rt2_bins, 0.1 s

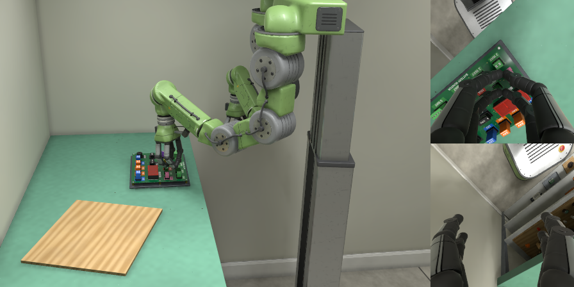R 190 -439 44, 0 0 -100, 50 87 0, 126, tips 18 -74 147, 18 74 147, -18 74 147, -18 -74 147. L 414 -67 69, -9 5 -99, 49 87 0, 0, tips 18 7 146, 18 -6 146, -18 -7 146, -18 7 145. Base. Camera 182 1585 805, 4 -93 -37, -100 -5 2

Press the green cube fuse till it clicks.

0 128 128 128 128 128 128 0 128 128 128 128 128 128 128 128 128 128 128 128 129 125 126 128 128 128 255 128 128 128 128 128 128 128 128 128 128 128 128 128 128 128
